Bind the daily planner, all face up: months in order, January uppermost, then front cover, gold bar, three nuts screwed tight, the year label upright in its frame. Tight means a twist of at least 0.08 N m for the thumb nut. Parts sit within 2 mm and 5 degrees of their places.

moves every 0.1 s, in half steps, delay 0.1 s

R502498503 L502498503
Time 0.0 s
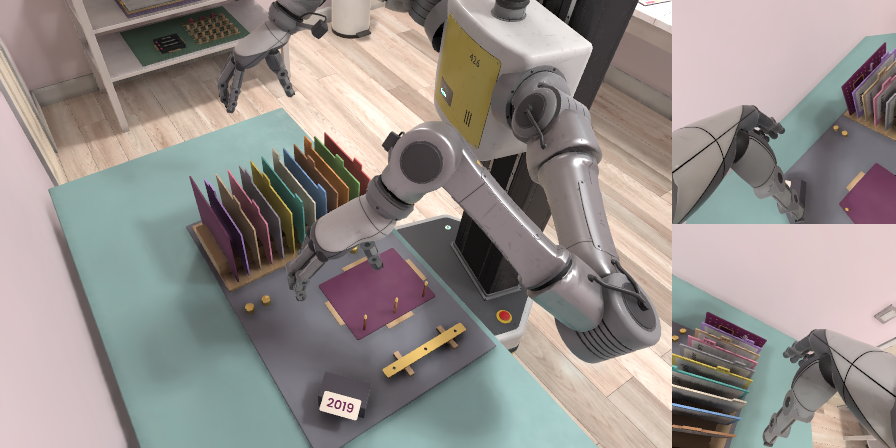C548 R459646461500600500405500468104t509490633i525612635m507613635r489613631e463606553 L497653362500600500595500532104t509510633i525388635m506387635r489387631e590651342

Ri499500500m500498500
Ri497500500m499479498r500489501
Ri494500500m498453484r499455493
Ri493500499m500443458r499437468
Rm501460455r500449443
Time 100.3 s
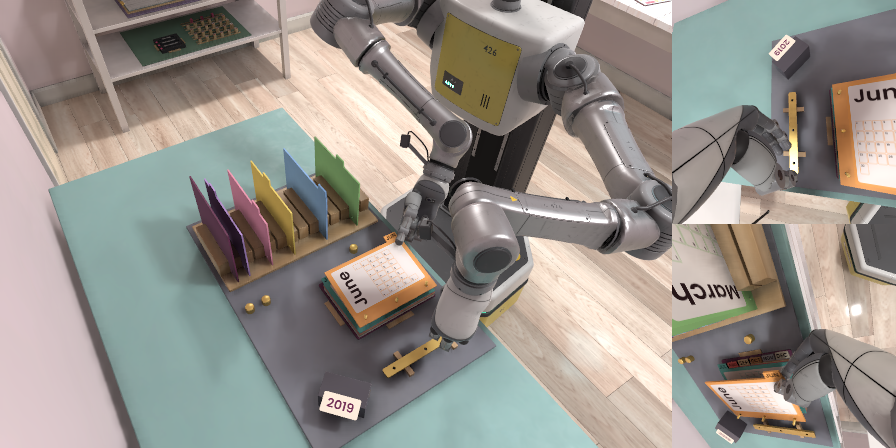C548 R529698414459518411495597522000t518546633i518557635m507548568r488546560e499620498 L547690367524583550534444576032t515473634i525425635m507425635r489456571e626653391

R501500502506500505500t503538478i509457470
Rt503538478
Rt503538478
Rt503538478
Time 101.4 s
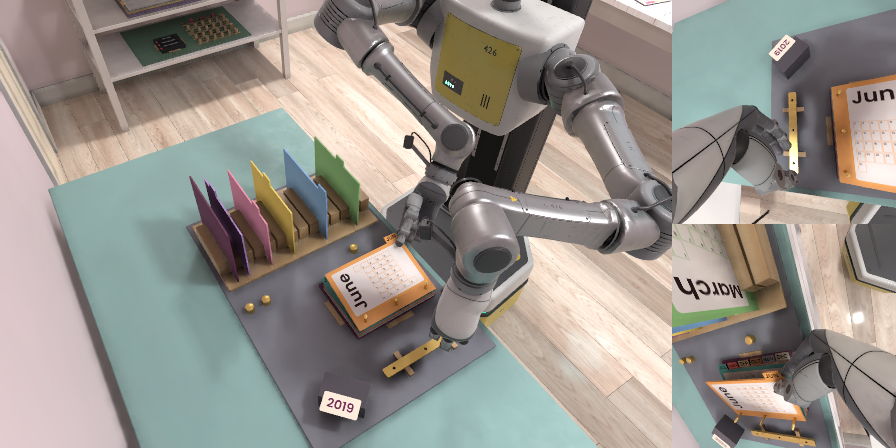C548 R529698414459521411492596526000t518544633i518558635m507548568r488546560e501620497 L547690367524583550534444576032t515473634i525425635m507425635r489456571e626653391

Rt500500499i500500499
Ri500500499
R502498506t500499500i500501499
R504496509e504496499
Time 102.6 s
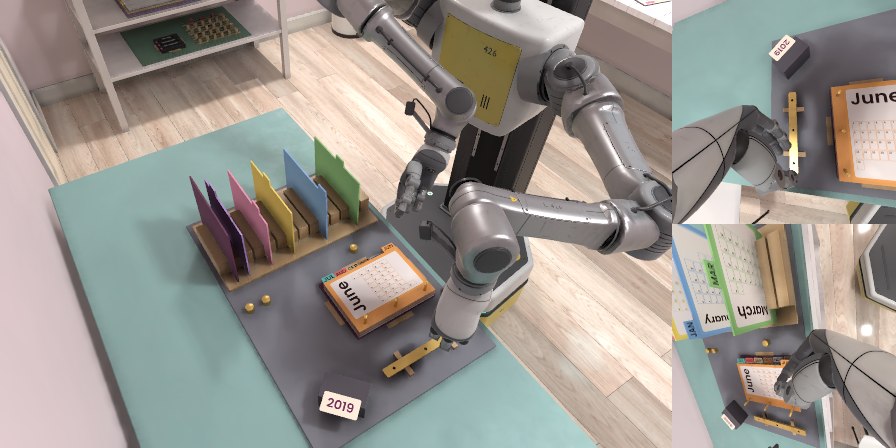C548 R528682424468518407476593527000t518546632i518556633m507547575r489543566e499604507 L547690367524583550534444576032t515473634i525425635m507425635r489456571e626653391

R416420520506466535500t499493502i499506503m500499504r500500505e452450588
R402436518507466537500t499495501m500500501r500500502e449464590
R396448516507466537500m500500501e446478590
R393456515507464537500e447486592
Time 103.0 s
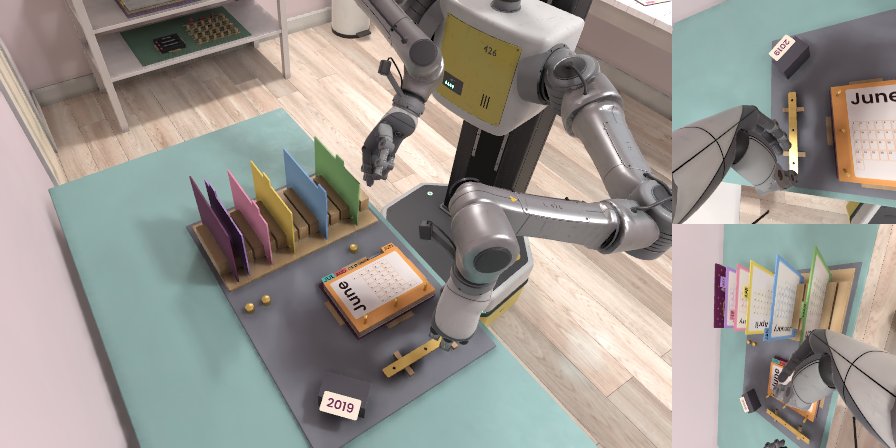C548 R512664427487517402448582521000t517539634i517563636m507546580r489543571e489592526 L547690367524583550534444576032t515473634i525425635m507425635r489456571e626653391

R386470520507464537500e449496590
R380486524507466537500e450508588
R375498528507466537500e452516581
R372504527507464537500e460516575
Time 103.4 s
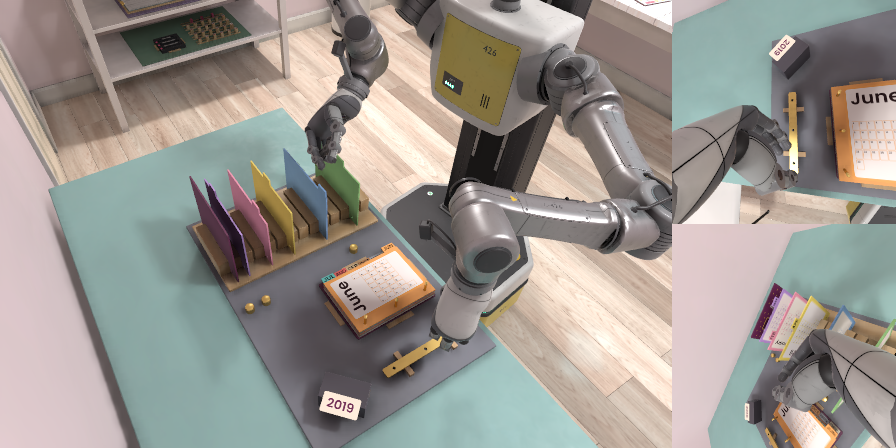C548 R489658431508522403424564508001t516538634i517563636m507547580r489543571e478590546 L547690367524583550534444576032t515473634i525425635m507425635r489456571e626653391

R370506529507464537500e471514563
R370506529507464537500e485506545
R372510530506464535500e500494520
R372516530506466535500
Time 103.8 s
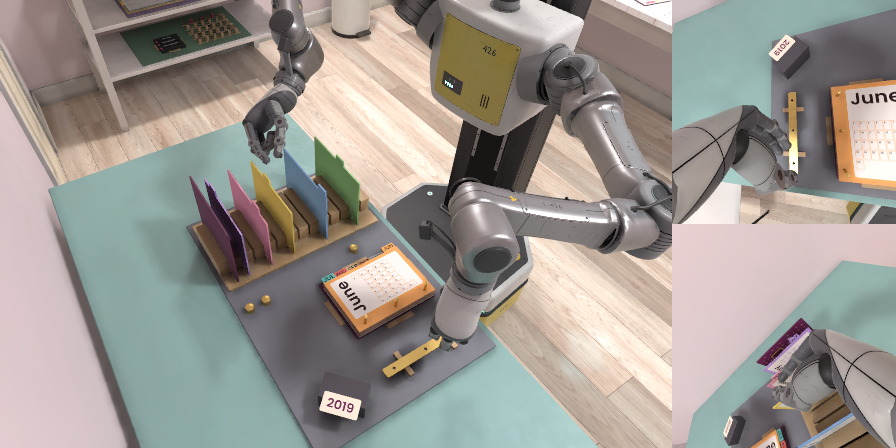C548 R462660437527532409410541488001t516538634i517563636m507547580r489543571e472592560 L547690367524583550534444576032t515473634i525425635m507425635r489456571e626653391

R373526532506468535500
R376536532507468534500
R394546527507468534500
R424554517506468533500
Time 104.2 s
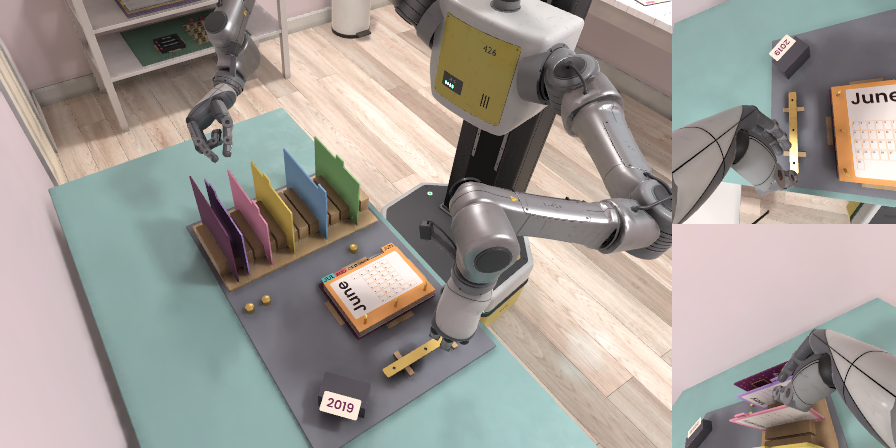C548 R435666443539545419408519466001t516538634i517563636m507547580r489543571e472593557 L547690367524583550534444576032t515473634i525425635m507425635r489456571e626653391

R456552507504474529500
R484538499502484520500
R500520497501492512500
R504508499
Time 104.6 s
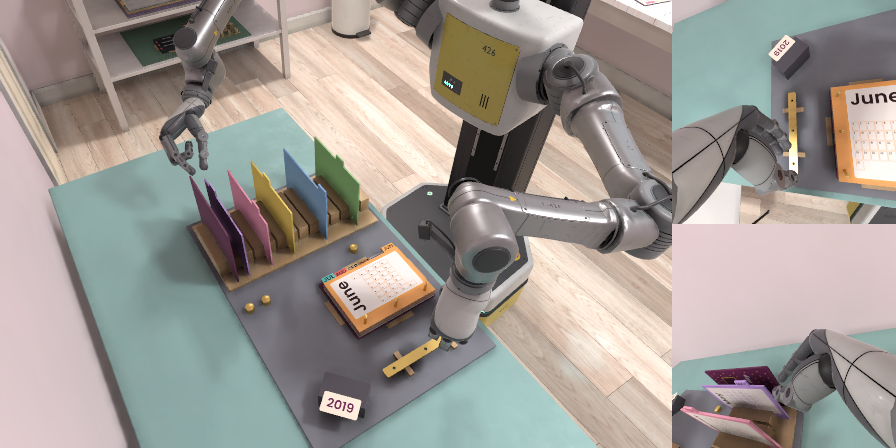C548 R424678446544556430414502448001t516538634i517563636m507547580r489543571e466604554 L546690367524583550534444576032t515473634i525425635m507425635r489456571e626653391

hold
hold
hold
hold
R505498497
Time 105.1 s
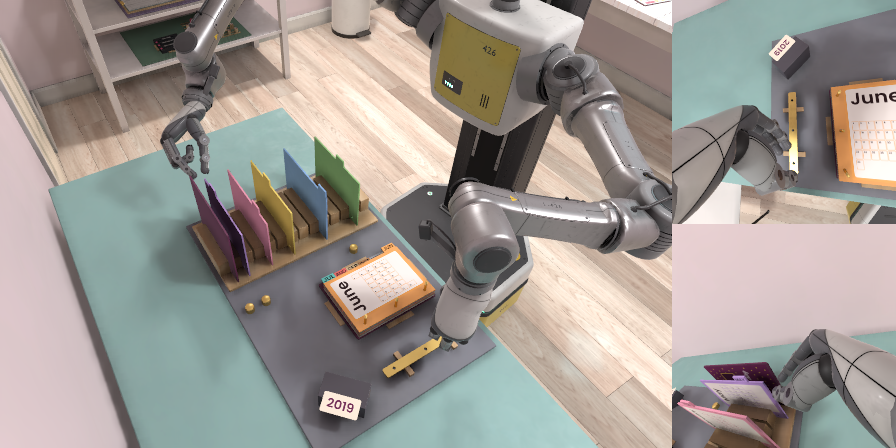C548 R425679445543557430415500447001t516538634i517563636m507547580r489543571e465605554 L547690367524583550534444576032t515473634i525425635m507425635r489456571e626653391

R510500490500498500500
R516502481
R520504473500498500500
R520506473498498501500
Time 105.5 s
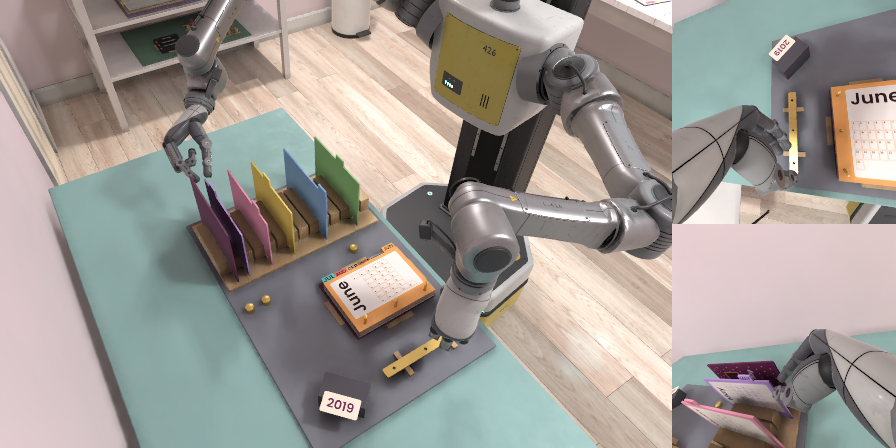C548 R427679442544557431416501446001t516538634i517563636m507547580r489543571e466606552 L547690367524583550534444576032t515473634i525425635m507425635r489456571e626653391

R517504478
R512502486
R509500491500500500500
hold
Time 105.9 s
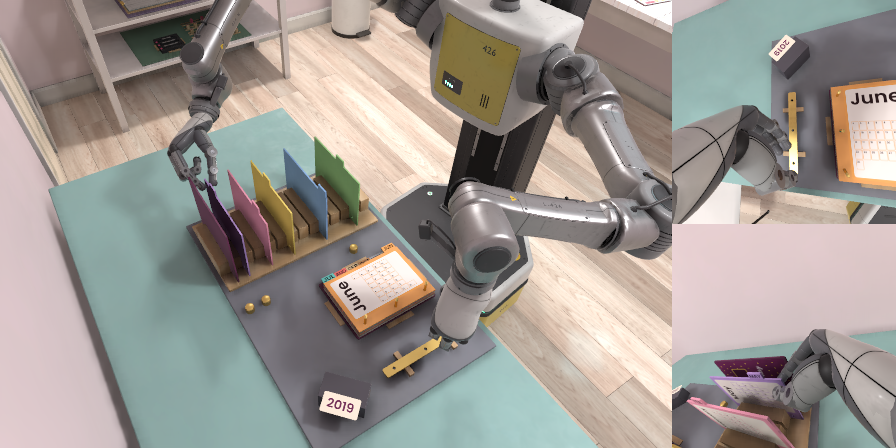C548 R430680438544557431416500446000t516538634i517561636m507547580r489543571e466607549 L547690367524583550534444576032t515473634i525425635m507425635r489456571e626653391

Ri499503500
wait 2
Ri499506501
Rt500501500i499503501
Rt501504500i500499501
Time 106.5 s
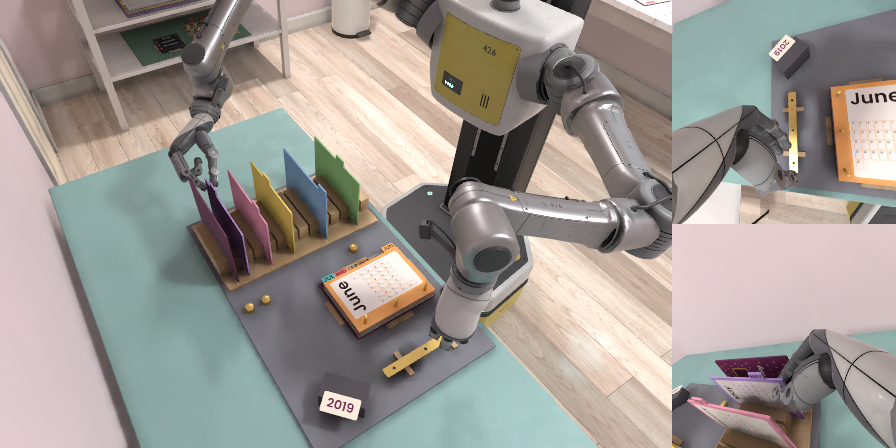C548 R430681437544557431416500446000t516538634i518560635m507547580r489543571e466607549 L547690367524583550534444576032t515473634i525425635m507425635r489456571e626653391

hold
Rt500504500i500497500
Rt500503500i500496500
Rt500506498i501492497
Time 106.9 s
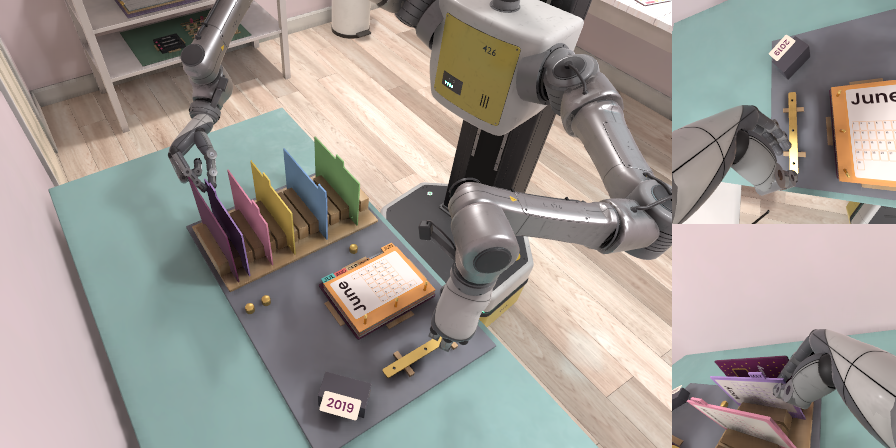C548 R430681437545557431416500446000t517541634i517559636m507547580r489543571e466607548 L547690367524583550534444576032t515473634i525425635m507425635r489456571e626653391

Rt503523490i505475488m500500497r500500497
Rt505538478i508463476
Rt506542474i509460472m500500496r500500497
Rt506542475i509460472m500500497r500500497
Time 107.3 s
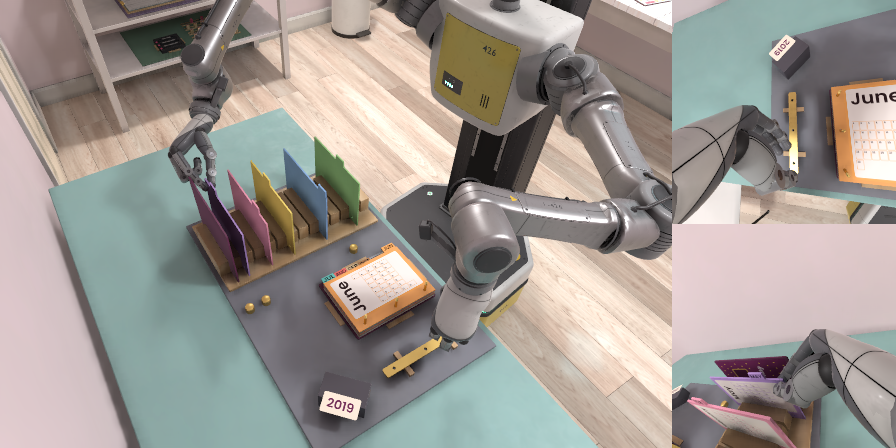C548 R430681437545557431416500446000t517543634i518556635m507547578r489543569e466607548 L547690367524583550534444576032t515473634i525425635m507425635r489456571e626653391

R501496502t505541475m500500497r500500497
R501488502t505541476i509459472m500500497r500500497
R501476504t505541476m500500497r500501497
R501448504t505541476m500500497r500501497
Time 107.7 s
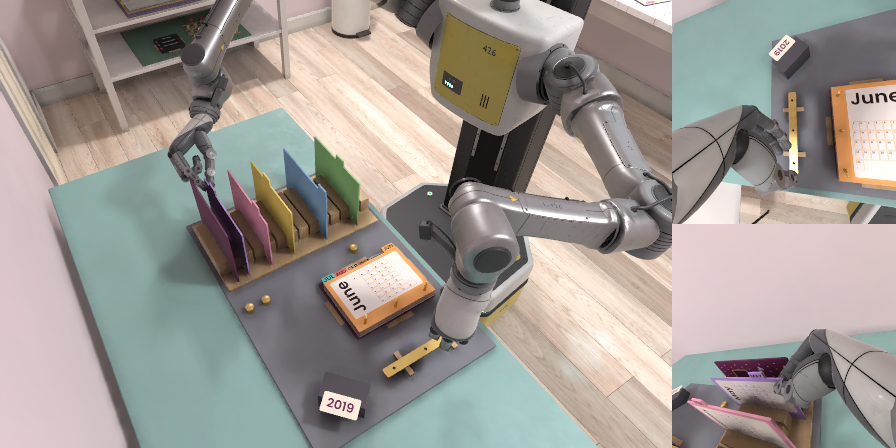C548 R430680437544557431416500446000t518544633i518556635m507547574r489543565e467606548 L547690367524583550534444576032t515473634i525425635m507425635r489456571e626653391

R502420503t505540476m500500497r500501497
R502390503t505540476m500500497
R502374503t505540476m500501497r500501498
R508374501499502496500t505540476
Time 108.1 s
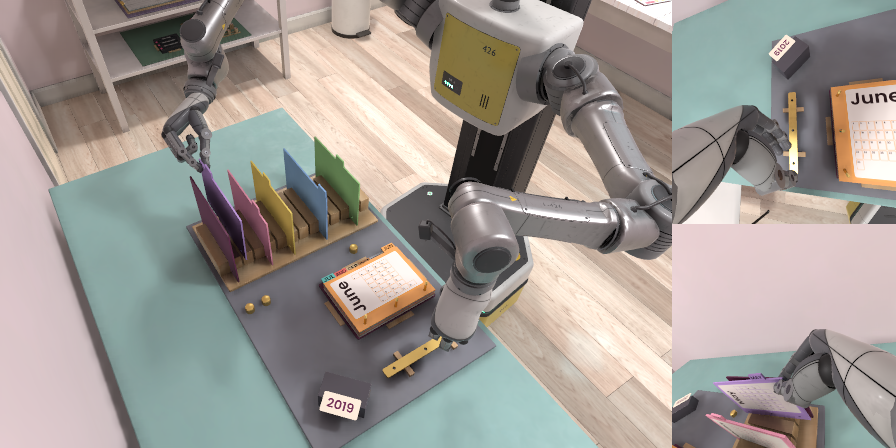C548 R430665437544557431416500446000t518545633i518557635m507547570r489545562e473596547 L547690367524583550534444576032t515473634i525425635m507425635r489456571e626653391

R519390499499506491500t505540476r500502499
R540426494497516482500t505540476
R563462489495524472500t505540476
R580486487494530465500t505540476
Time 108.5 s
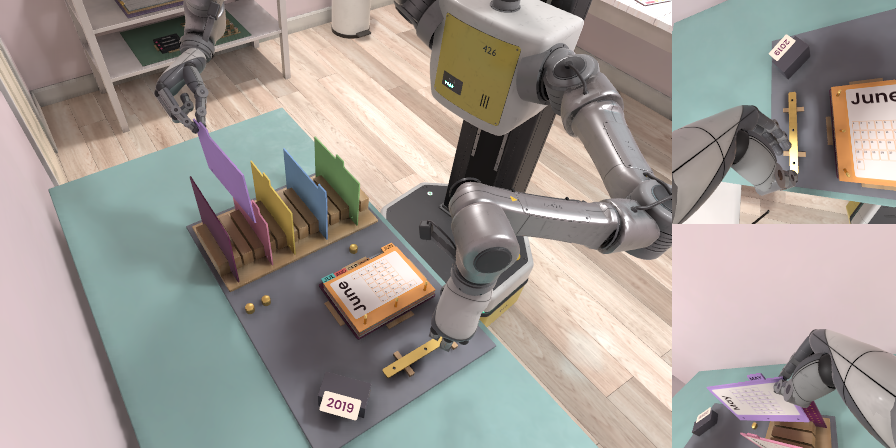C548 R434642436544553428413505451000t518545633i518557635m507548568r489547560e486582546 L547690367524583550534444576032t515473634i525425635m507425635r489456571e626653391

R584494487492532461500t505540476
R588498486494534460500t505540476
R591504487494534460500t505540476
R596508483494534460500t505540476i509458471
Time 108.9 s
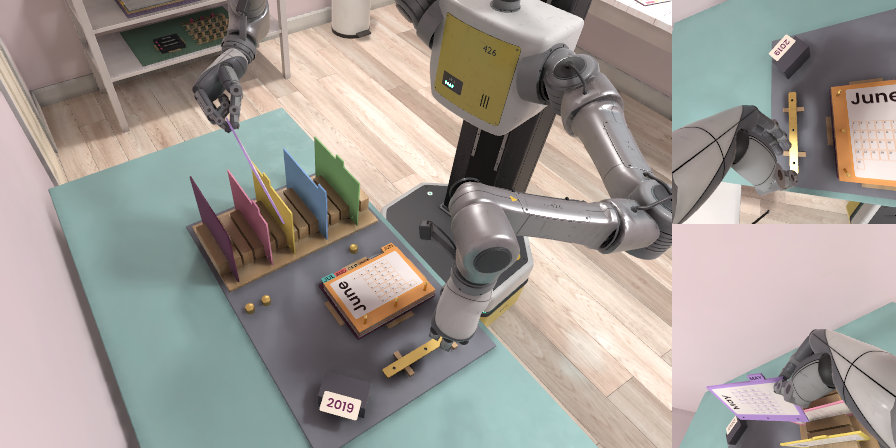C548 R452640432538538416408528471000t518545633i518557635m507548568r489547560e496573546 L547690367524583550534444576032t515473634i525425635m507425635r489456571e626653391

R600514482494532460500t505540476
R603520483492532461500t505540476e533492477
R605524482492532461500t505540476e504504482
R606524481492532461500t505540476e477520482
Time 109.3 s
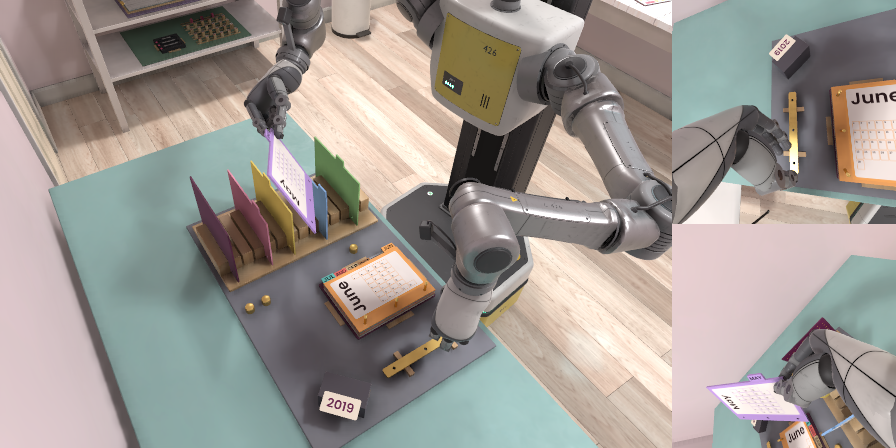C548 R472642427524523406416553492000t518545633i518557635m507548568r489547560e505568543 L547690367524583550534444576032t515473634i525425635m507425635r489456571e626653391

R606528481494532460500t505540476e476528470
R602538481494532460500t505539476e498526450
R602550481494532460500t505539476e520526432
R599564481491532460500t505539476e528532419
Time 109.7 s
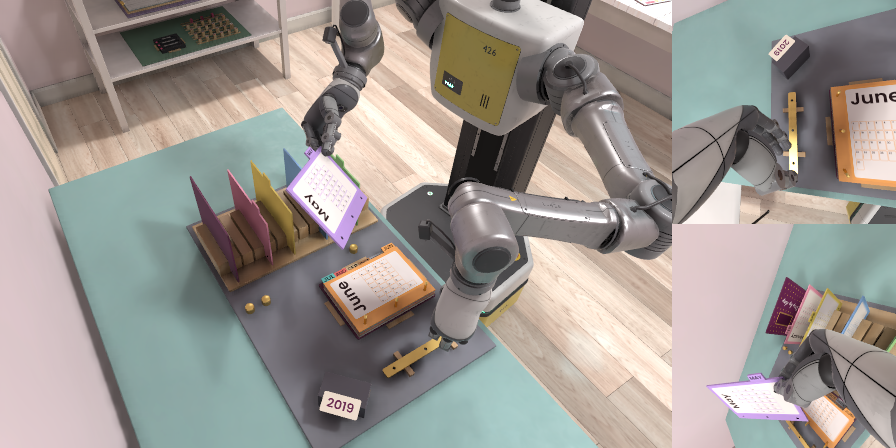C548 R494649422505514401435575508000t518545633i518557635m507548568r489547560e504572537 L547690367524583550534444576032t515473634i525425635m507425635r489456571e626653391

R595574481491532460500t505539477e530540415
R590578482492532461500t505539477e532548414
R584580484492532461500t505539477e531554416
R571584486493530463500t505539477e525560421
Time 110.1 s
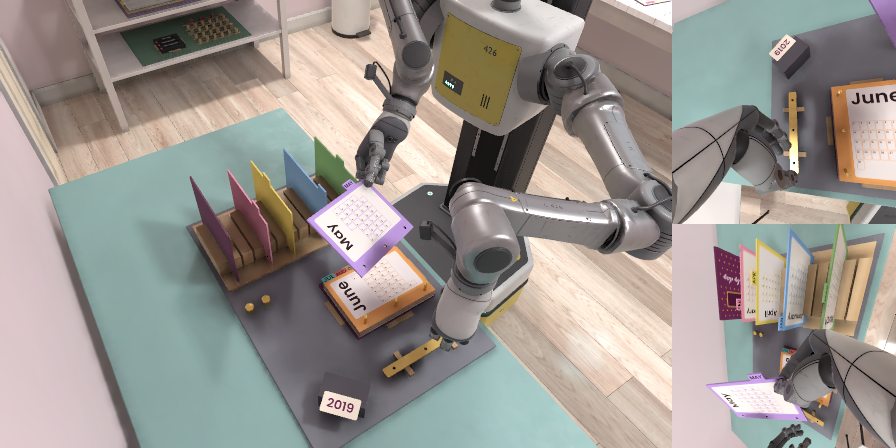C548 R513664418484510402462591516000t518545633i518557635m507548568r489547560e511579520 L547690367524583550534444576032t515473634i525425635m507425635r489456571e626653391

R556586489494526467500t505539477e518564428
R544586493495524472500t505539477e512566437
R534582496494520475500t505539477e506566447
R523564498496514481500t505539477e502552462
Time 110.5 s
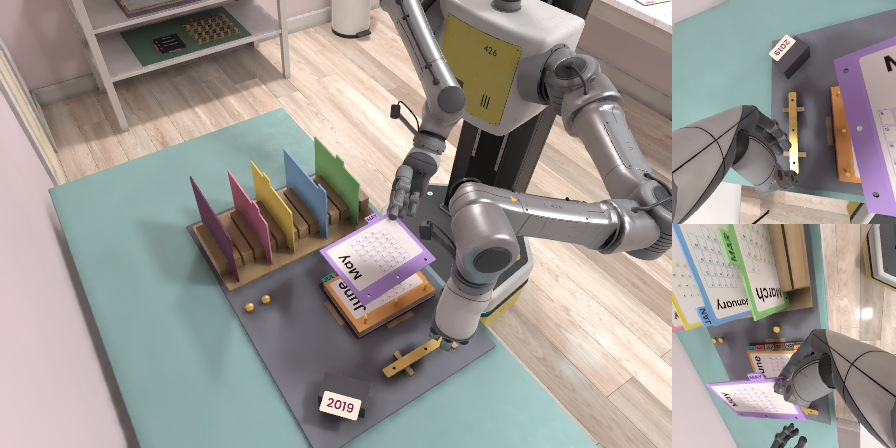C548 R525682415466512407488598517000t518545633i518557635m507548568r489547560e515592505 L547690367524583550534444576032t515473634i525425635m507425635r489456571e626653391

R514540500498510487500t505539477
R507516503t505539477i510457470
R502504503t505539477
Rt505539477
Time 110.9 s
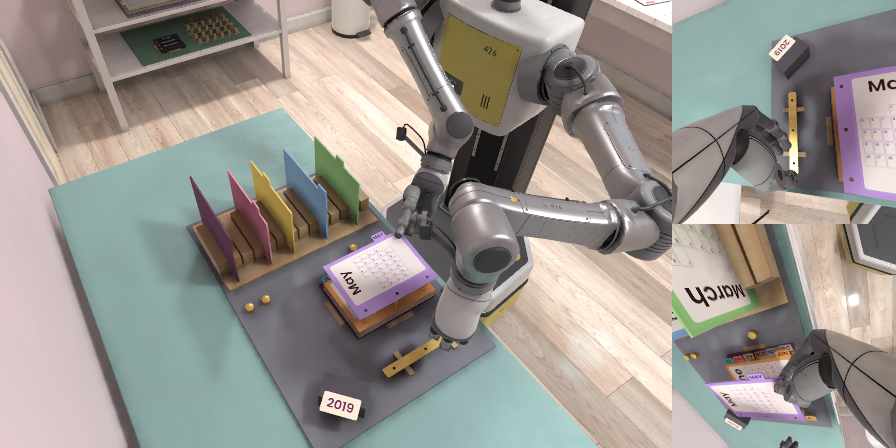C548 R529693414460514410500599515000t518545633i518557635m507548568r489547560e516599500 L547690367524583550534444576032t515473634i525425635m507425635r489456571e626653391

Rt505539477
Rt505539477
Rt505539477
Rt505539477
Rt505539477
Rt505538477
R501502504498502501500t505538477
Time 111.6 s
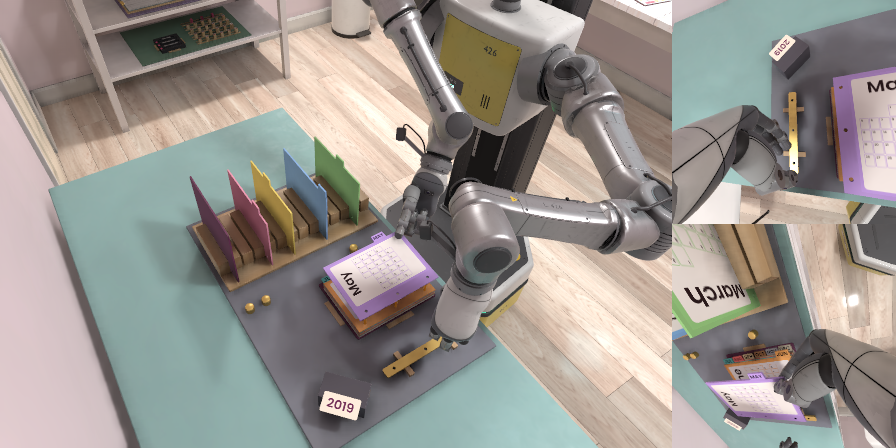C548 R529693414460514409500599515000t518545633i518557635m507548568r489547560e516599500 L547690367524583550534444576032t515473634i525425635m507425635r489456571e626653391

R501506504t505538477
R502508503t505538477
R502508503t505538477
R501508504497500500500t505538477
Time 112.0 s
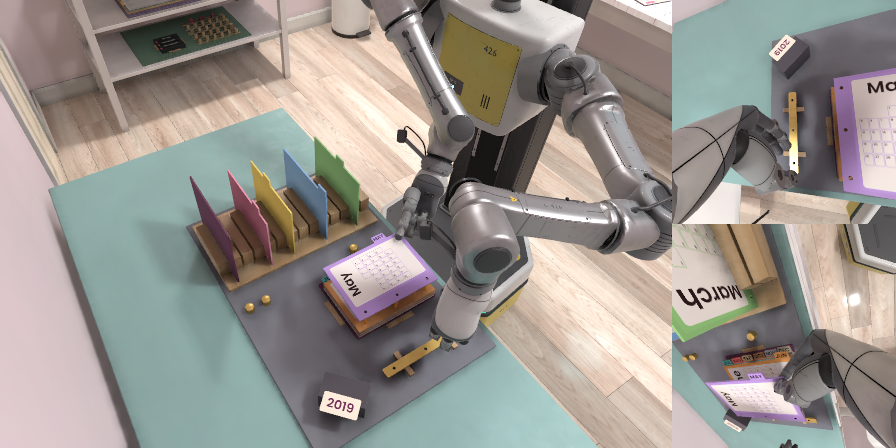C548 R529694414459514410500599515000t518545633i518557635m507548568r489547560e516600499 L547690367524583550534444576032t515473634i525425635m507425635r489456571e626653391

R500506503t505538477e484520494
R501504504t505538477e477526495
R501504504t505538477e479524495
R501504502t505538477
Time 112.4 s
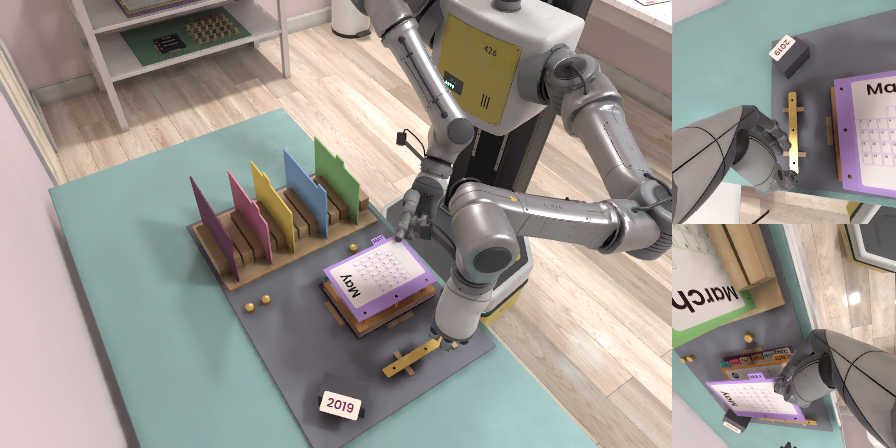C548 R529696414459513410500599514000t518545633i518557635m507548568r489547560e514603498 L547690367524583550534444576032t515473634i525425635m507425635r489456571e626653391

R500502500500500500500t505538477
R498500501501500502500t504538477
R500500503502500503500t504538477
R502500503505500504500t504538477
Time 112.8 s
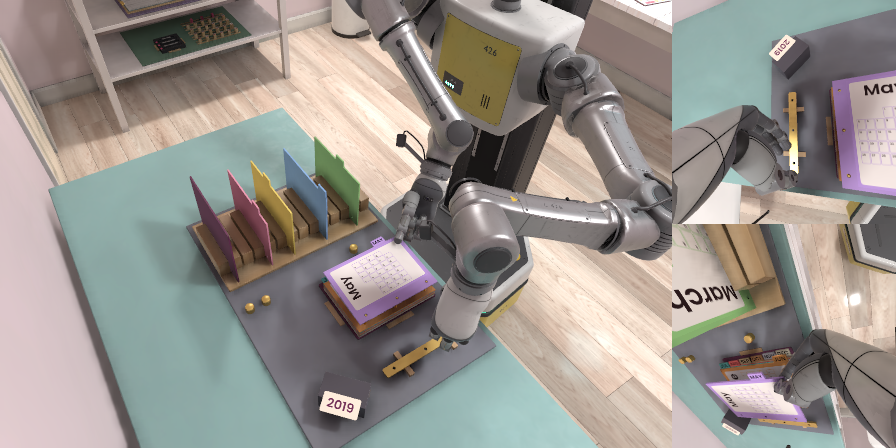C548 R529697414459513410499599515000t518545633i518557635m507548568r489547560e513604498 L547690367524583550534444576032t515473634i525425635m507425635r489456571e626653391

R504500502508500504500t504538477
R501500502509500506500t504538478
R500502500510500507500t504538478
R500502500509500506500t504538478
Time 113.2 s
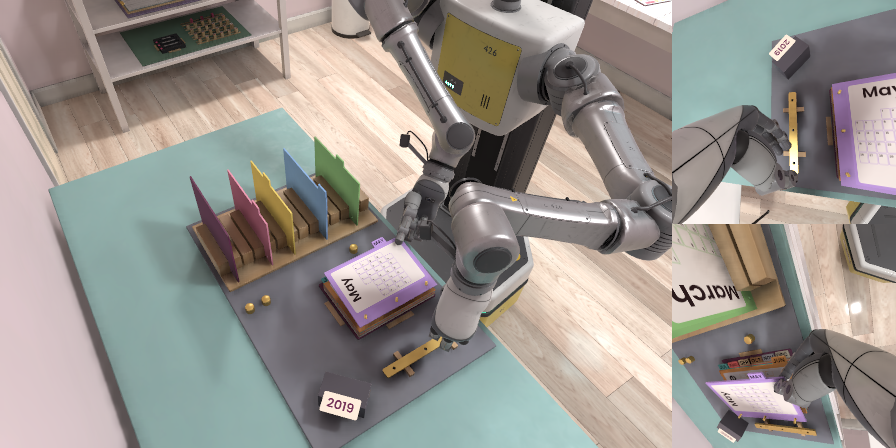C548 R529698414459518411496598521000t518545633i518557635m507548568r489547560e514605497 L547690367524583550534444576032t515473634i525425635m507425635r489456571e626653391

R501500502506500505500t504538478e497516492
R501500502t504538478e494516495
R501498502501500502500t504538478
Rt504538478
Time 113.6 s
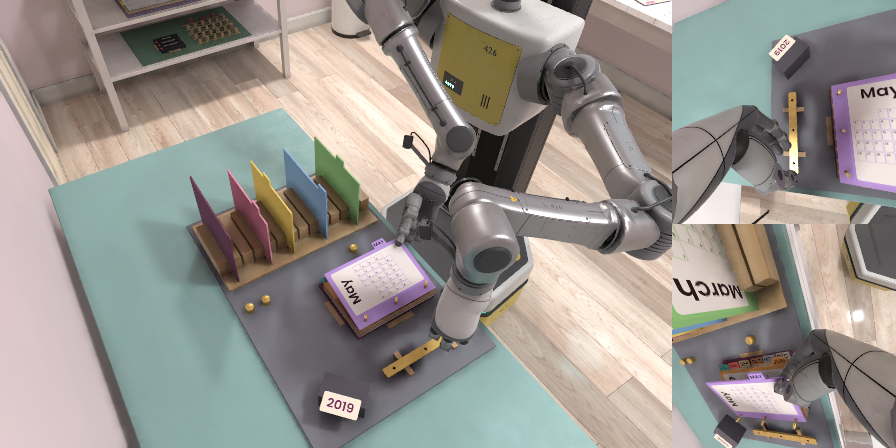C548 R529698414458520411493596526000t518545633i518557635m507548568r489547560e514606496 L547690367524583550534444576032t515473634i525425635m507425635r489456571e626653391

Rt504538478
R500498503t504538478
Rt504538478
Rt503530485i508465480
Rt500511496i502487495
Rt500500499i500501500
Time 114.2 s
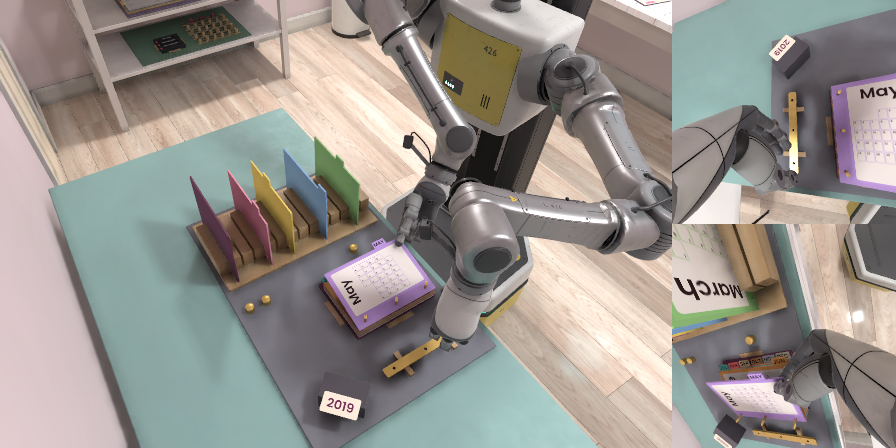C548 R529698414458521412493596526000t518544633i518557635m507548568r489547560e514606496 L547690367524583550534444576032t515473634i525425635m507425635r489456571e626653391

Rt500500499
Ri500501500
Rt500501500
Rt500499500i500502499
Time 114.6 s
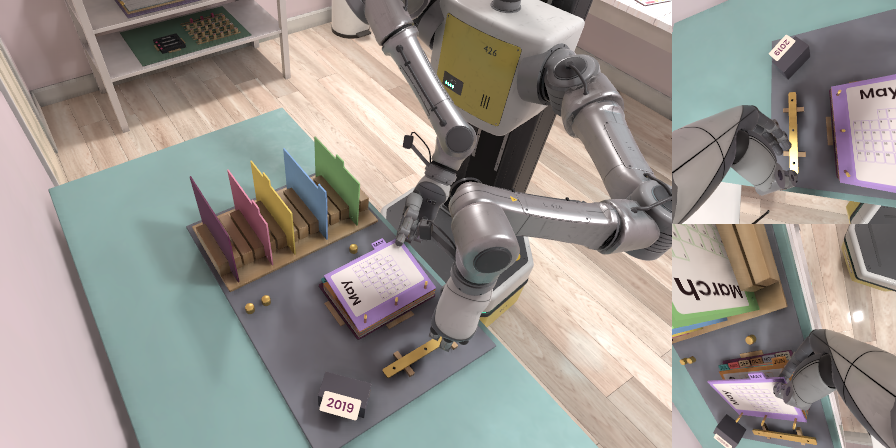C548 R529698414458520411493596526000t517543633i518560636m507548568r489547560e514606496 L547690367524583550534444576032t515473634i525425635m507425635r489456571e626653391

R503498508t500498500
R507498513i500502499
R511494522
R512486531500498503500
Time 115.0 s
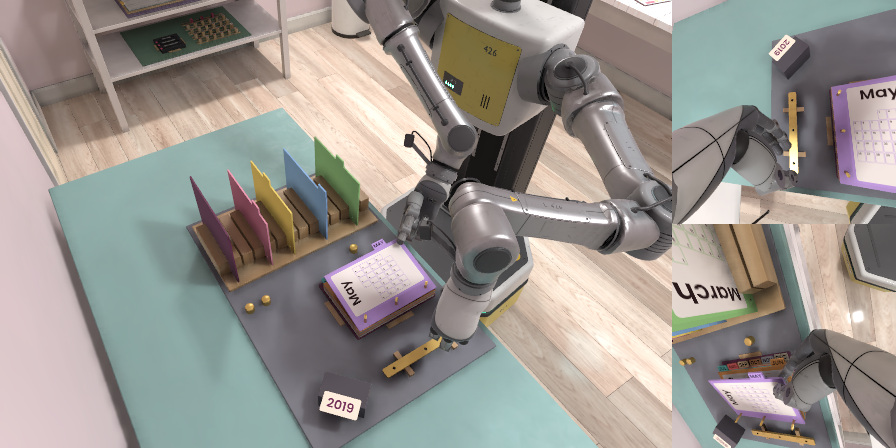C548 R530698415458520411492596526000t517541633i518562635m507548568r489547560e515606496 L547690367524583550534444576032t515473634i525425635m507425635r489456571e626653391

R503462535501494509500t500501500i500499501
R491434536503488515500
R476404535505480521500e486426556
R463386534506474525500t500499501i499500500m500501504r500498505e482416574
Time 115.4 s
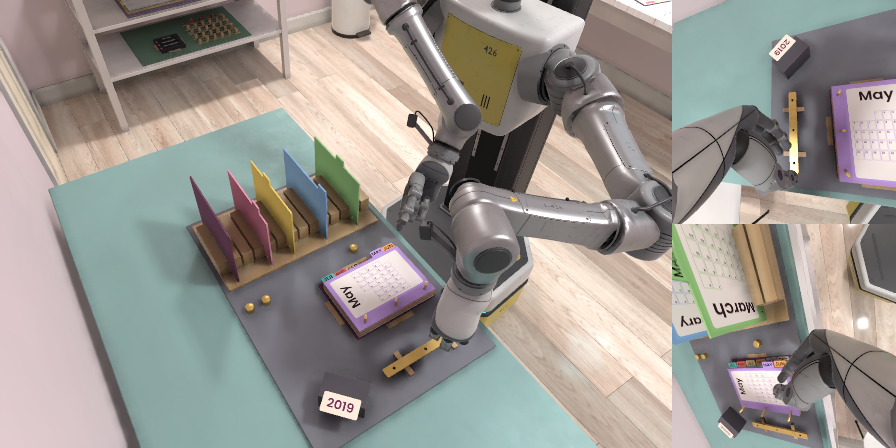C548 R530688422463519409483595526000t517541633i518562636m507548568r489547560e514598501 L547690367524583550534444576032t515473634i525425635m507425635r489456571e626653391

R449392532505470531500t500498501m500499505r500497507
R436410531507468534500t500498501i500501500m500499508r500497507
R427430528508466536500i500501500m500499506r500499506
R418444526507466537500t500499500m500501504e463464576
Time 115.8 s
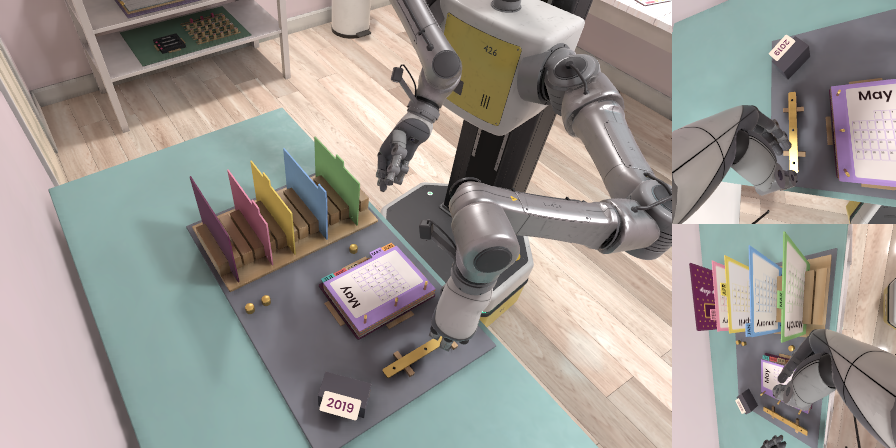C548 R519667428481517403456587524000t517540634i517562636m507547575r489543568e509582518 L547690367524583550534444576032t515473634i525425635m507425635r489456571e626653391

R415454529507466537500t500499500m500500502e465472574
R414460532507466537500m500500502r500500501e460480575
R411474537507464537500e453490573
R404490541506466535500m500500502e450500570
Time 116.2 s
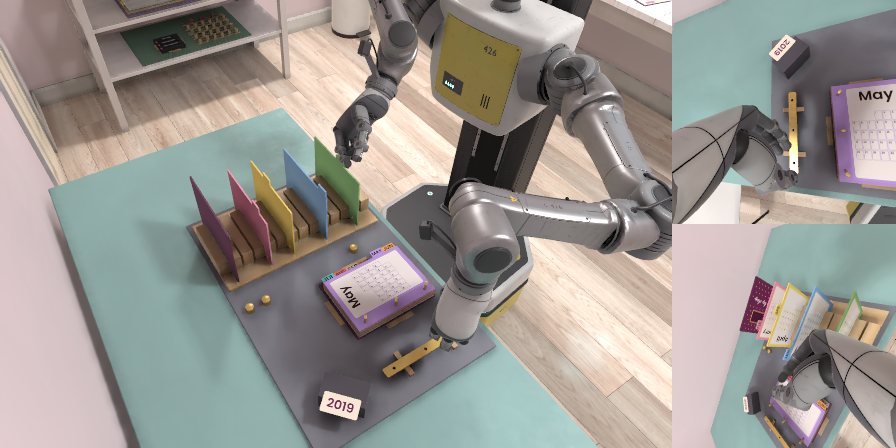C548 R502658433502520402430570513000t517539634i517563636m507547579r489544571e501575535 L547690367524583550534444576032t515473634i525425635m507425635r489456571e626653391

R402500545506466535500e448510569
R402506545507466537500e445518571
R402506545507466537500e433532578
R400506546507466537500e423548585
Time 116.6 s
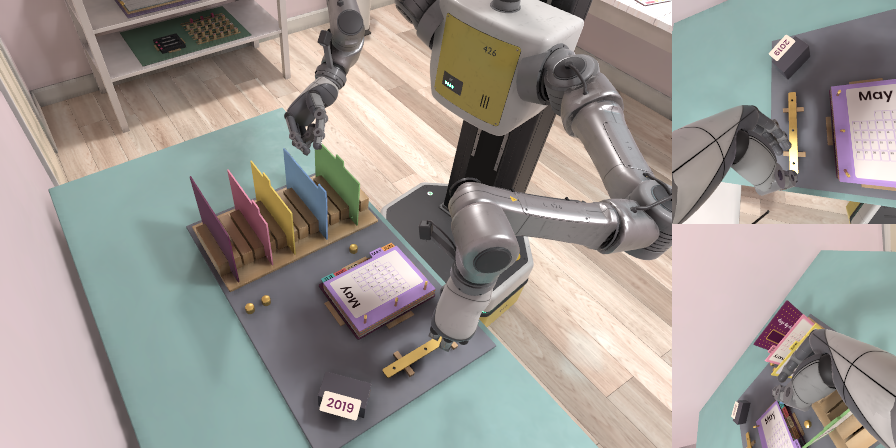C548 R482659443521528406413548495000t517539634i517563636m507547580r489544571e490576552 L547690367524583550534444576032t515473634i525425635m507425635r489456571e626653391

R399512548507466537500e424558586
R397522549507464537500e434562579
R398532550507464534500e443566568
R404542549507466534500e451564552
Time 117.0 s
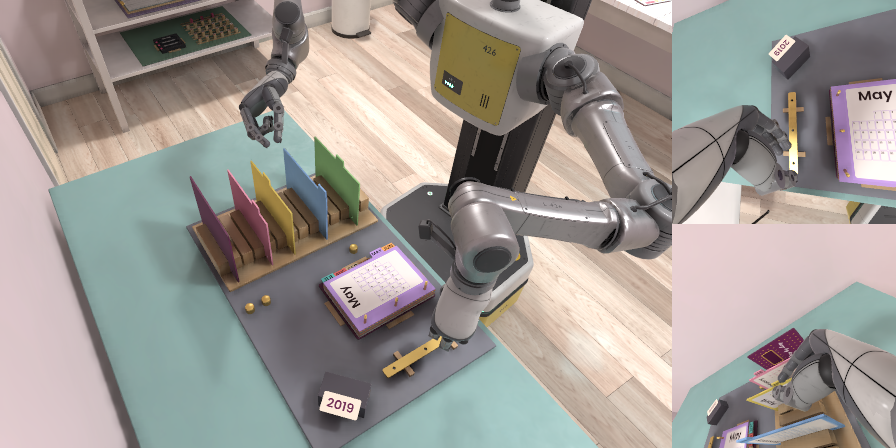C548 R461664453536541416407525472000t517539634i517563636m507547580r489544571e475587570 L547690367524583550534444576032t515473634i525425635m507425635r489456571e626653391

R423552537506466535500e458562530
R449554522504468534500e464558508
R477544506503476525500e472546495
R496530498502486516500e481532491
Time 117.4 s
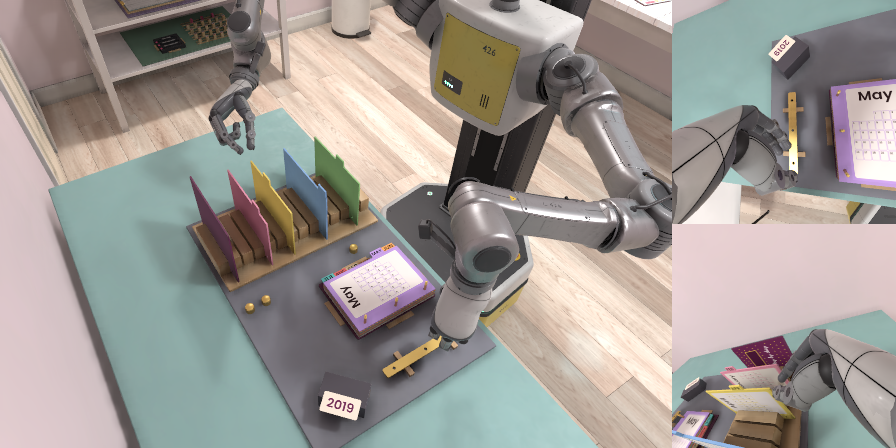C548 R447676460543555428413504451000t517539634i517563636m507547580r489544571e466599578 L547690367524583550534444576032t515473634i525425635m507425635r489456571e626653391

R503514498e489518491
Re495510493
R502498503500500500500
hold
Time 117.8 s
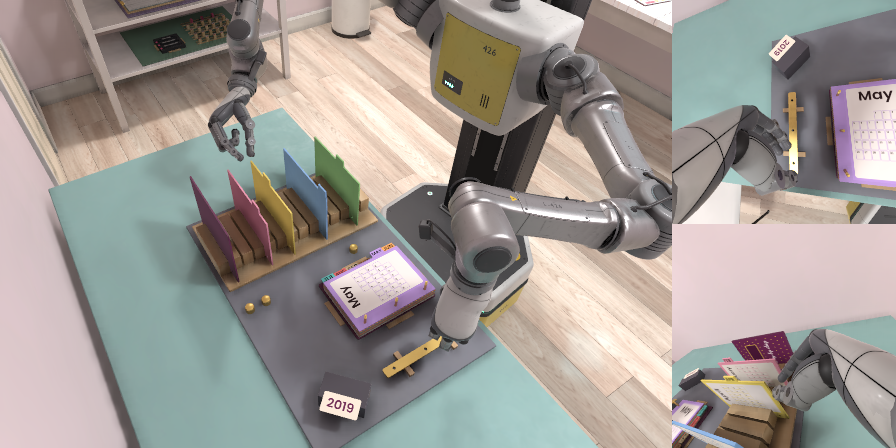C548 R447679459543557430415500447000t517539634i517563636m507547580r489544571e464603578 L547690367524583550534444576032t515473634i525425635m507425635r489456571e626653391

R501496502
hold
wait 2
R505500497
R509500489
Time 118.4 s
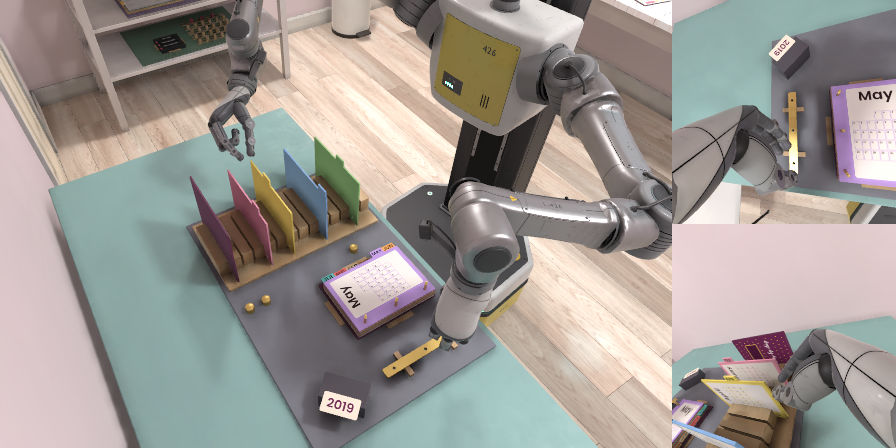C548 R447679459544557431415500447000t517539634i517563636m507547580r489544571e464603578 L547690367524583550534444576032t515473634i525425635m507425635r489456571e626653391

R515502480500498500500
R519504474
R519506474498498501500
R517504478
